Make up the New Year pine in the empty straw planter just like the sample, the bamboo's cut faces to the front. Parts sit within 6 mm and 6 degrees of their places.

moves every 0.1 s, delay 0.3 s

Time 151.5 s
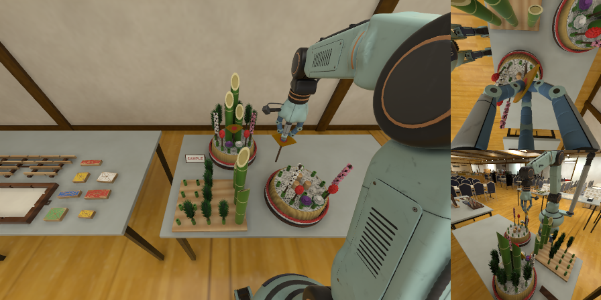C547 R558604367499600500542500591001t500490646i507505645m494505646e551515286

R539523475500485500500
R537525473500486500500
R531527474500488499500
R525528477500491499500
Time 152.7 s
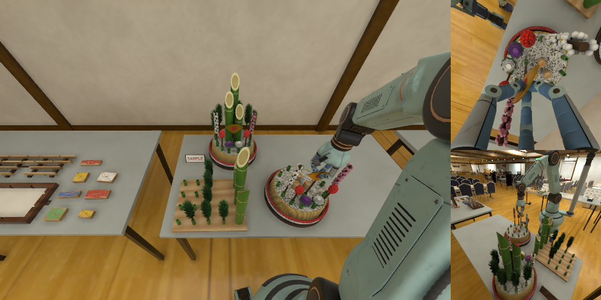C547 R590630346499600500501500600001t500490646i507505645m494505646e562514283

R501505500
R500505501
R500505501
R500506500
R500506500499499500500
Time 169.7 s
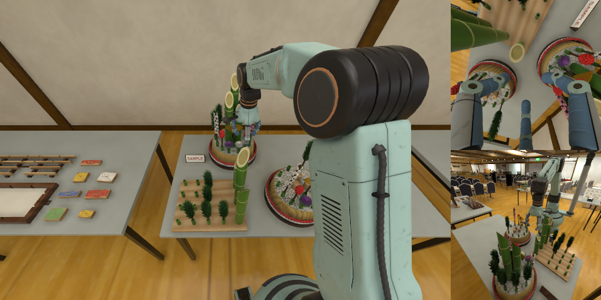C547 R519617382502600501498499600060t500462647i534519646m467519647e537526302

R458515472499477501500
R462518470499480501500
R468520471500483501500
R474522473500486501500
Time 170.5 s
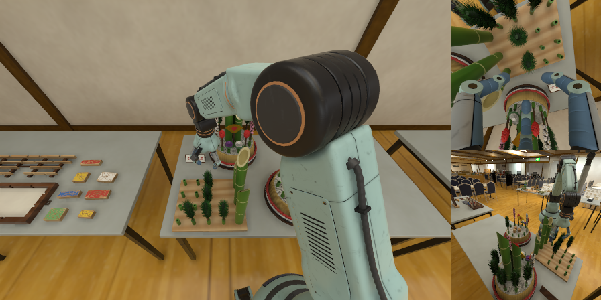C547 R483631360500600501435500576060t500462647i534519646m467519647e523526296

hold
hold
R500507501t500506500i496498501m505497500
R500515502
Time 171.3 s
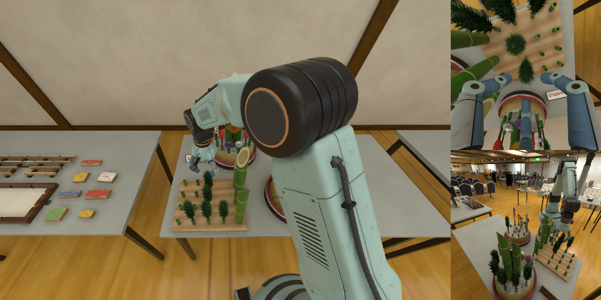C547 R481640359500600500432500574053t500466647i531518647m470517647e521528299

R500510500t500506500i495497500m505497500
Rt500506500i495497500m505497500
Rt500503499i496498499m503498499
Rt500507497i490494496m509494496
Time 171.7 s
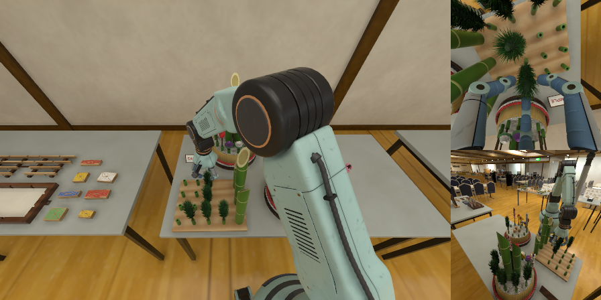C547 R481650359500600500432500574040t500473647i526515647m476514647e518533303

Rt500512494i484491492m515491492
R500500500
R500498500t500509496i489493495m512493495
R500491500
R500483500i489494496
R500476500t500508497i489495496
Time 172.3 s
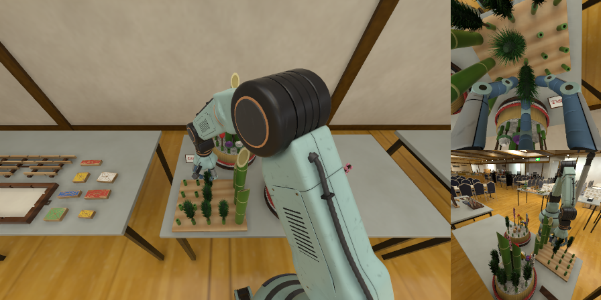C547 R481651359500600500432500574033t500477646i523513646m478513646e518533303

R500469500
R500461500
R500452500
R500447500
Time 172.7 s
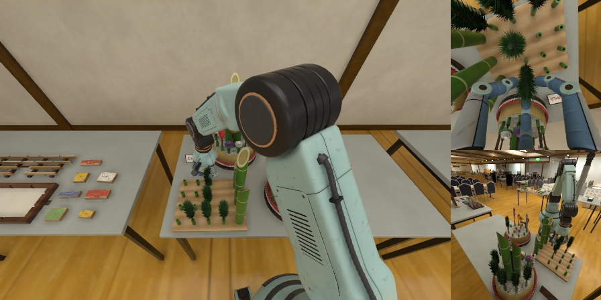C547 R481644359500600501432500574033t500477646i523512646m479513646e520530300

R500446500t500508497i489495496m512493495
R500448500t500510496i487495495m514492494
R501448501t500511496i485494494m515491493
R504447501t500512495m516490492
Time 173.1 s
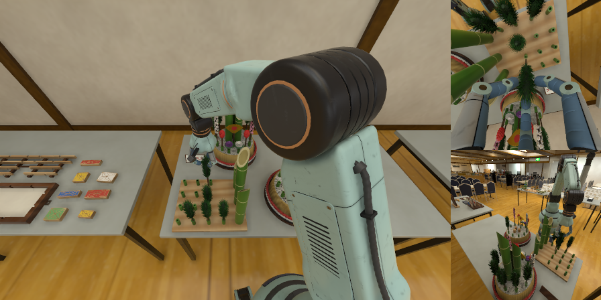C547 R481624359500600501432499574032t500477646i522512646m479513646e524523293

R508448501
R515451502i485493494
R523454503
R532459503
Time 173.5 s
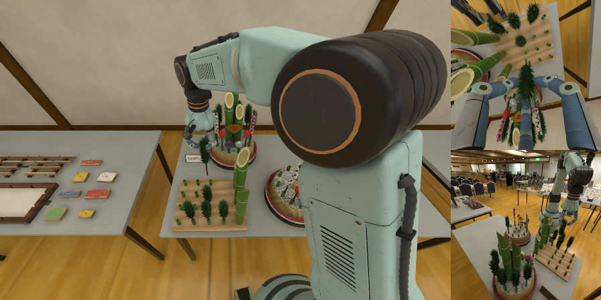C547 R482600359500600501432499574032t500478646i522512646m478512646e528519287

R539467504
R545475504
R548481505
R551487505t500508496i488495495m515492493
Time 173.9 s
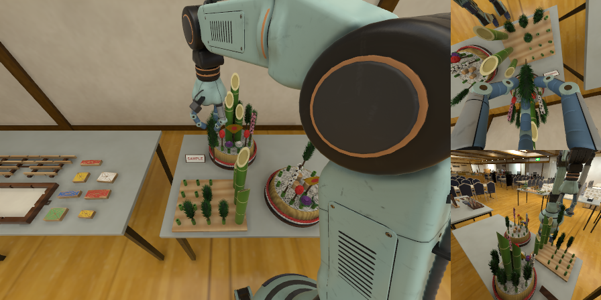C547 R494578360500600501432499574031t500478646i521512646m478512646e536515282

R553492506t500510496i487494494m516491492
R553497506t500508497i488495495m515492493
R552500505t500510496i487494494m516491492
R552502505t500511496i486494494m517491492
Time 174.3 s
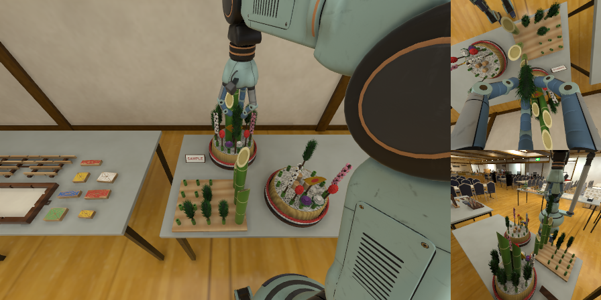C547 R513571362499600501432499574031t500478646i521512646m478512646e541513279

R552504506
R553507506
R553509506
R552509506
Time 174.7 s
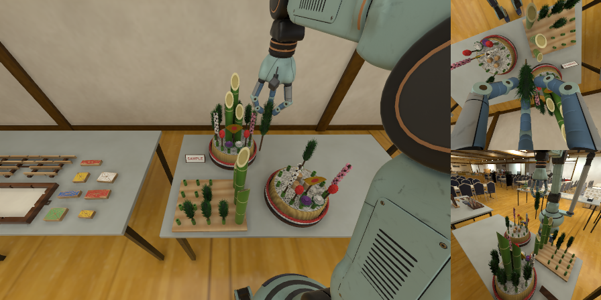C547 R536570364499600501432499573031t500478646i521512646m478512646e547511278

R552510506
R551512506
R551512507
R550513507
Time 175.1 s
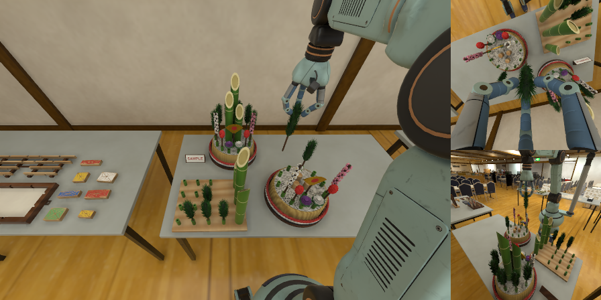C547 R560574367500600501432499573031t500478646i521512646m479512646e552512280

R551515508t500508496i488496495m515492493
R550517508t499510496i486495494m516491492
R548519508m517491492
R544525508
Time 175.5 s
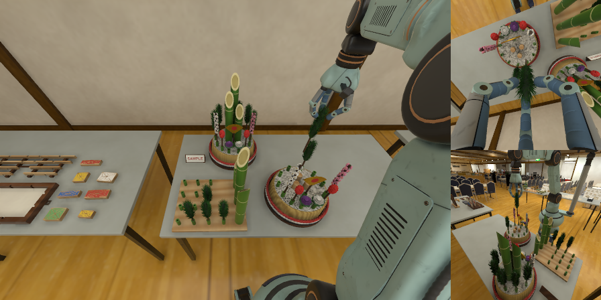C547 R583579369500600501432499573031t500478646i521512646m479512646e559515286

R537531508500501500500i486494494
R524539506
R513548504500500499500t499508496i488495495m515492493
R504550502t499510496i486494494m516492492
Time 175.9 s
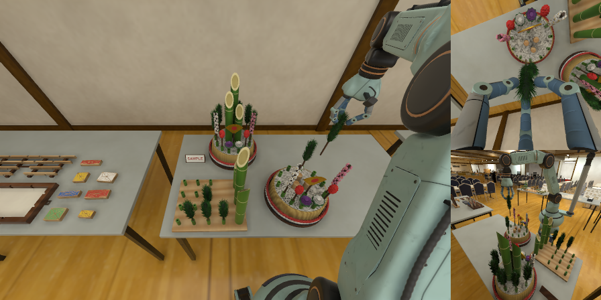C547 R604588373500600500432500573031t500478646i521513646m479512646e568521294

R500547500t499510496m517491492
R499538500t499510496
R500525500t499510496
R500511500
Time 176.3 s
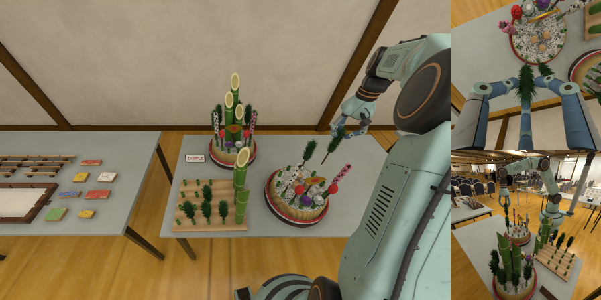C547 R611608375500600500433500574031t500478646i521512646m479512646e573526299

Rt499506498i491497497m513494495
Rt499506498
Rm513494494
R500500500t499507497i491496496
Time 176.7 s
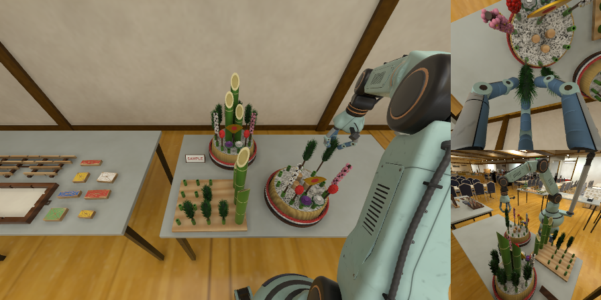C547 R611620375500600500433500574031t500478646i521512646m479512646e574528302

R499501502
R499502504
R499503504
R500504502
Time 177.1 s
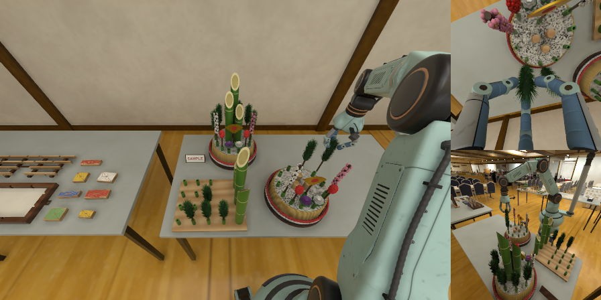C547 R611620375501600500433500574032t500478646i522513646m479512646e574528302

R500505501
R500506500
R500506500
R500505500
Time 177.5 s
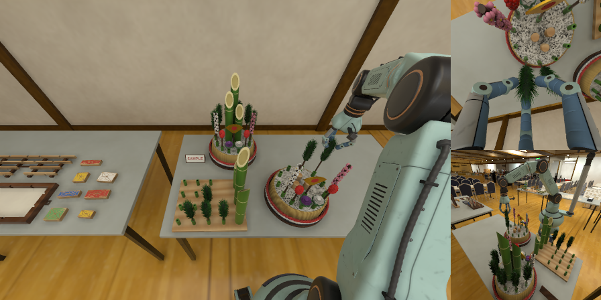C547 R611621376500600500433500574032t500478646i523513646m479513646e574529303

R501505499
R501506499501500501500
R501506499
R501505499
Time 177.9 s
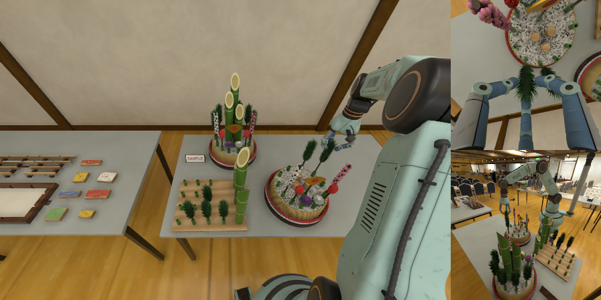C547 R611624376501600500433500574032t500478646i523513646m479513646e574530304

R501505499
R501506499501500501500
R501506500
R500505500
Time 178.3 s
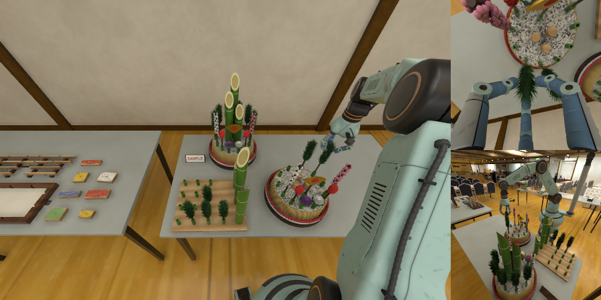C547 R611626376500600501433499574032t500478646i523513646m479513646e575530304

R500505500
R500505500
R500505500
R500504500
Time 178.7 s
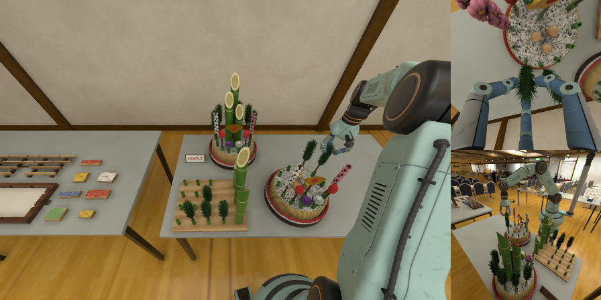C547 R612629376499600502433498574032t500478646i523513646m479513646e575531304

hold
hold
Rt500504499i493497498m508495497
Rt500501500i498499500m502499500
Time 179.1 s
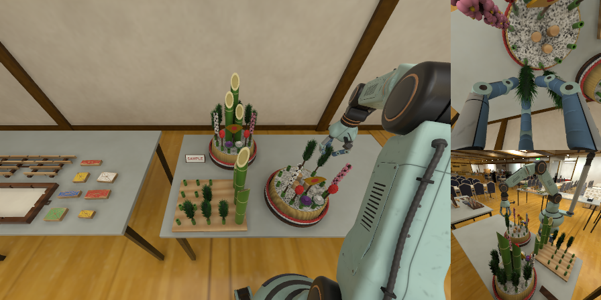C547 R612631375499600502433498574032t500478646i523513646m479513646e576531305

R500500500t500499500i501501500m499501500
Rt500497500i503502500m497502500
Rt500492500i506503500m495503500
Rt500484500i512507500m488507500
Rt500488500i508505500m491505500
Ri504503500
Rt500499500
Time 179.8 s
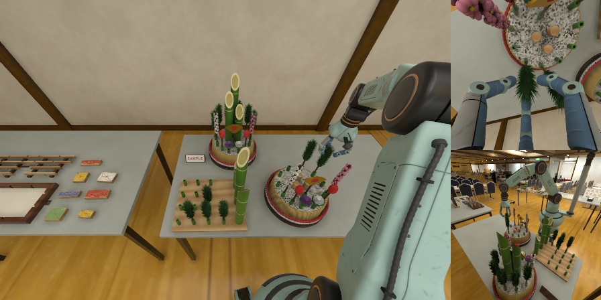C547 R612631375499600502433498574049t500468646i529517646m473516646e576531305

hold
R500497500
R500489500
R500480500
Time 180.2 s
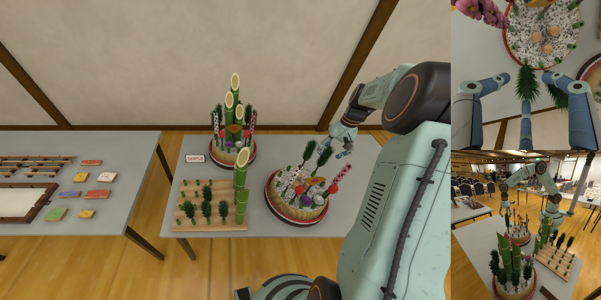C547 R612631375499600502433498574061t500462646i534520646m467520646e576531305

R500469500
R498461500
R491461497
R481465494499499499500
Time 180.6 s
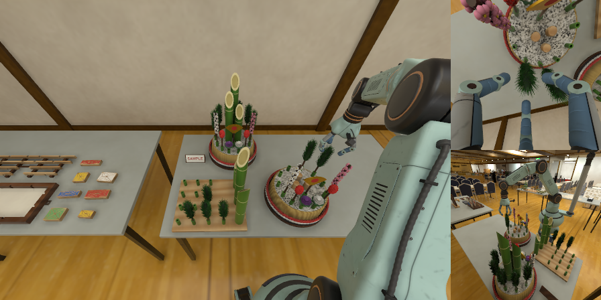C547 R612624376499600502433498574061t500462646i534520646m467520646e575530304

R468469490
R457473487499500499500
R451478485499500499500
R451483485499499499500
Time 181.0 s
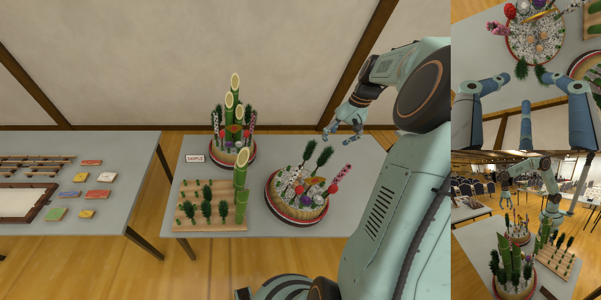C547 R606608374500600502432499573061t500462646i534520646m467520646e571524298

R449485485499499499500
R449487485499499499500
R448489484499499498500
R449491485
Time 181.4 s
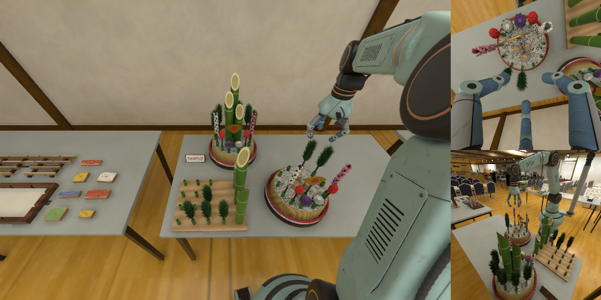C547 R582598366502600501432501573061t500462646i534520646m467520646e558515285

R448492485500499499500
R448493485499499498500
R447495486499499498500
R447497487499499499500
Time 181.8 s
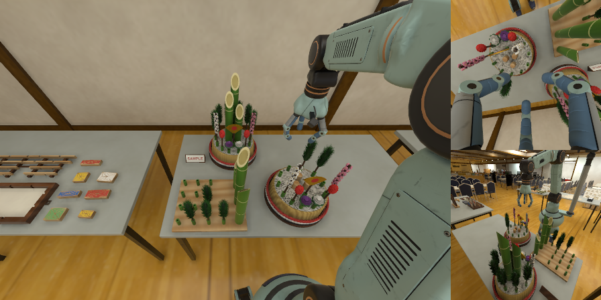C547 R562594361505600500431503572061t500462646i534520646m467520646e552511278

R447499487499499499500
R446502486499499499500
R446504487499499499500
R446506488500499499500
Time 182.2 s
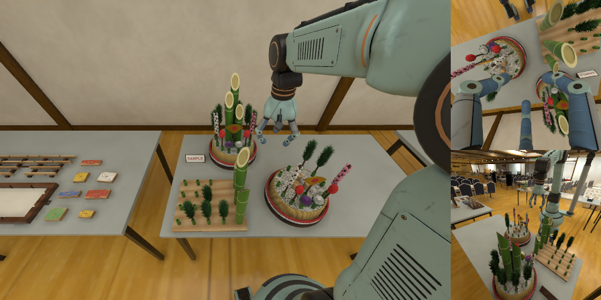C547 R538592354508600500430506571061t500462646i534520646m467520646e547509272

R447510489500499499500
R448514489499499499500
R449518490499499499500
R451522491
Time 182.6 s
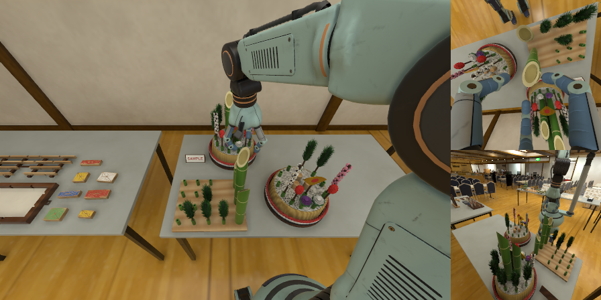C547 R514594349511599499429509570061t500462646i534520646m467520646e542510272

R456529492500500499500
R461537492500499499500
R471544495
R482550497
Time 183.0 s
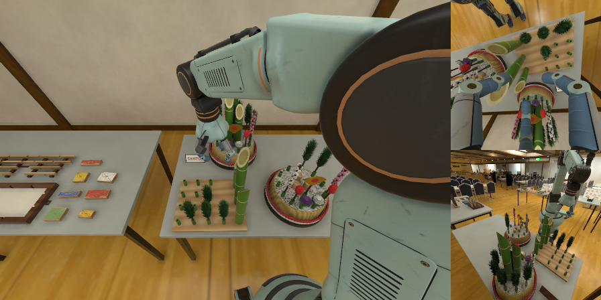C547 R492603344514599499429511569061t500462646i534520646m467520646e534513278

R493550499
R499548500
R500536500
R500524500500500500500
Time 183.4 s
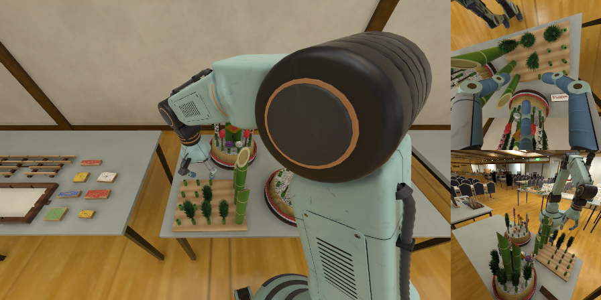C547 R481623342515599499428512569061t500462646i534520646m467520646e523519285

R501511500
hold
hold
hold
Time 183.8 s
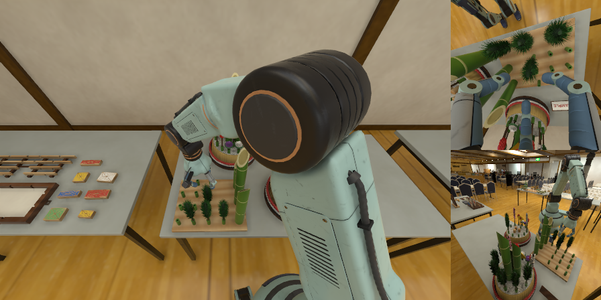C547 R481637342515599498428512569061t500462646i534520646m467520646e518524290

R499506500t500505500i496497500m504497500
R499514499
R499523499t500505500i496497500
R500528500t500505500i496498500m504498500
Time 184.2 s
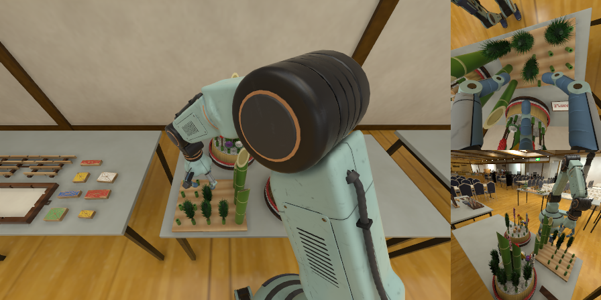C547 R481638342515599498428512569059t500463646i533519646m468519646e518525291

R500525500t500504500i496498500m504498500
R500516500t500504500i496498500m504498500
R500509500t500504500i496498500m504498500
Rt500504500i496498500m503498500
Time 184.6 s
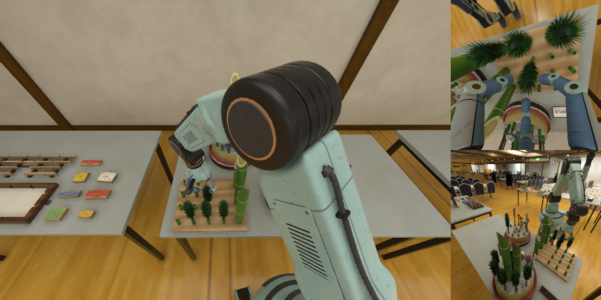C547 R481648342515599498428512569048t500469646i528516646m472516646e515528294

Rt500504500i496498500m503498500
Rt500499500i501500500m504498500
Rt500502499i497498499m502498499
Rt500508497i490494496m508495496
Rt500511497i487493495m510494496
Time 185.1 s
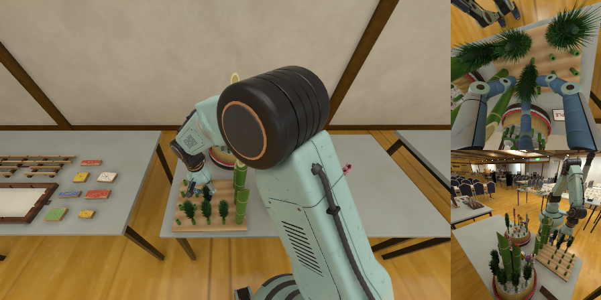C547 R481651342515599498428512569038t500473647i524514647m477514647e514530296

hold
Rm510494496
Rt500508497
hold
Rt500507497
hold
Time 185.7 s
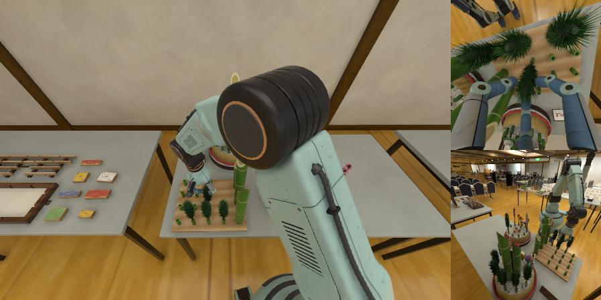C547 R481651342515599498428512569034t500476646i522513646m478513646e514530296

R500498500
R500491500
R500483499
R500475499
R501469502
R503467512
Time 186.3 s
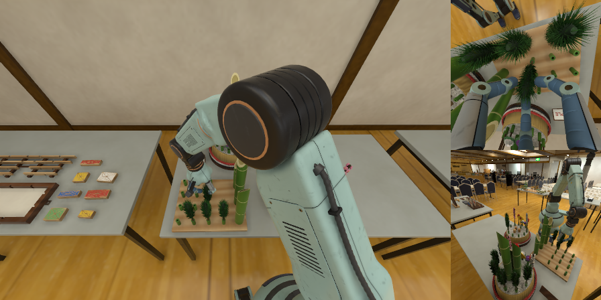C547 R481648342515599498428512569033t500476646i522513646m478513646e515528294

R505467523
R509468532
R513468539
R516469542t500507497m511494495
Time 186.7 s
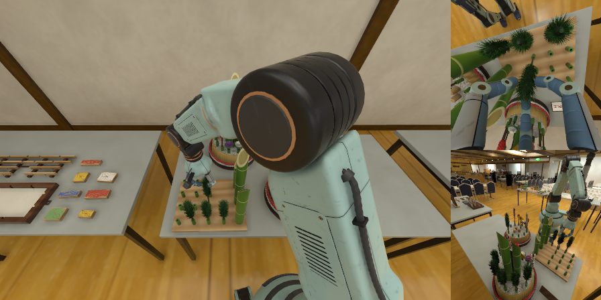C547 R481637344515599499428512569033t500476646i522513646m478513646e518524292

R519471541500500500500t500508497i488494495m513493495
R522472540t500510496i486493494m514492494
R526473540i485493493m515491493
R530476538
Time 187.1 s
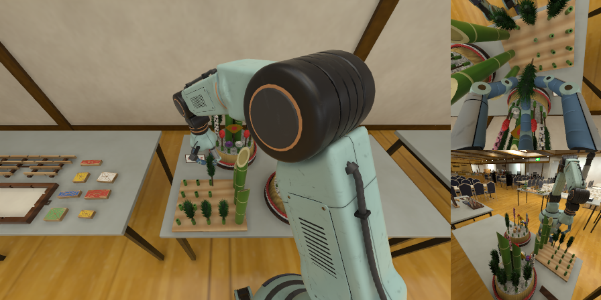C547 R487622360515599498428512569033t500476646i522512646m478513646e522525295

R534479535
R539483531
R544486526
R549490520t500508497i489495496m513493495
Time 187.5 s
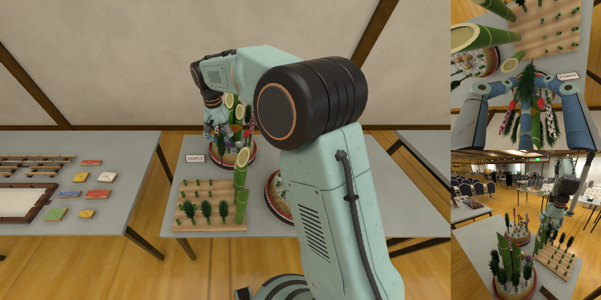C547 R498610377514599498428512569032t500477646i521512646m478512646e526529302

R552494515t500506498i491497497m510495496
R553498509500500500500
R555502505
R554505501m510494496
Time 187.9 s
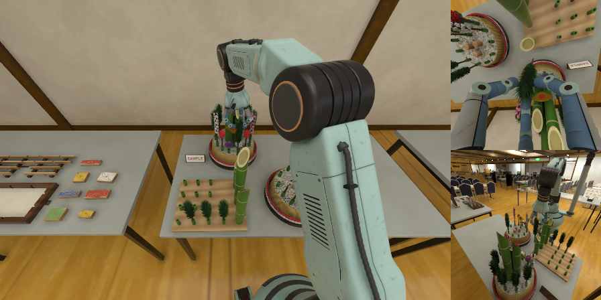C547 R518604389514599498428512569032t500477645i521512645m478512646e533531307

R553507497
R553509495i489496495m511494495
R554511493i490496496m510494496
R551513492t500507497m511494495
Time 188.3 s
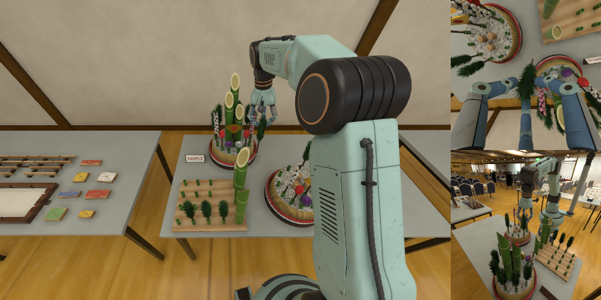C547 R544605391514599498428511569033t500476646i521513646m478513646e545529307

R551515490t500508497i488495495m513493495
R545517490t500507497i490496496m511494495
R539519491t500506498m510495496
R525520494500500500500t500507497i489495495m512494495
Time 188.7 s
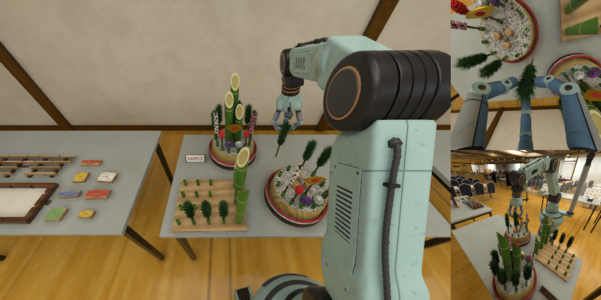C547 R565609389514599498428511569033t500476646i521513646m478512646e552527305

R510518497i490496496m511494495
R502510499t500506498m510495496
hold
hold
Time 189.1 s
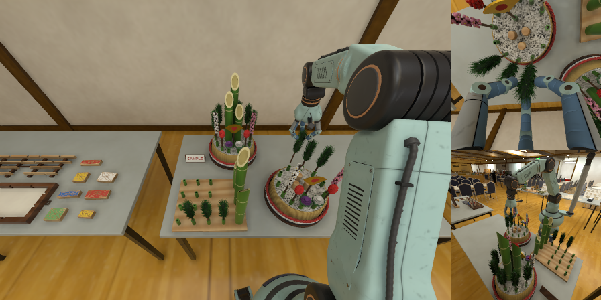C547 R582619385514599498428511569032t500477646i521513646m478513646e559528305

hold
R499502501
R498503503
R499504502
